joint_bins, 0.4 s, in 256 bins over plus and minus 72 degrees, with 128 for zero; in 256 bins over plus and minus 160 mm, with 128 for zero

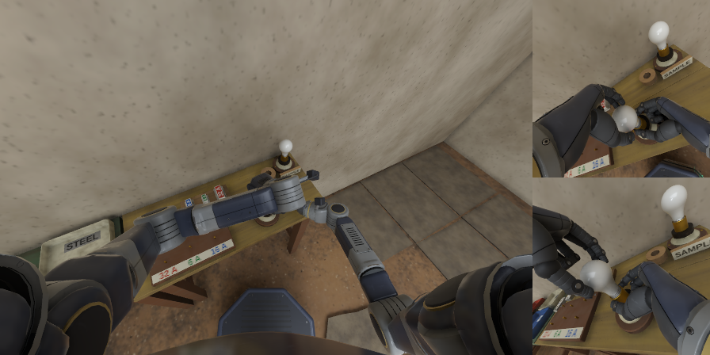R joints 60 13 -74 63 102 -55 -29, 436 -5 69, -24 92 -30, 97 25 0, 14, tips 17 27 124, 18 67 125, 6 45 63, -10 43 56, -22 41 50. L joints 3 41 -76 91 3 -108 97, 435 -1 142, 0 1 -100, -86 -50 -1, 57, tips 15 -10 125, 24 -82 126, 7 -81 125, -10 -40 66, -21 -39 60. Torso joints 688. Base. Head 0 55. Camera 103 0 738, 57 0 -82, 0 -100 0

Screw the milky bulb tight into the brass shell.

128 128 128 128 128 128 128 0 128 128 128 128 128 128 128 128 128 128 128 128 128 128 128 132 127 125 131 128 132 123 121 128 127 128 128 134 128 128 130 128 128 128 128 128 128 128 128 128 128 128 128 128
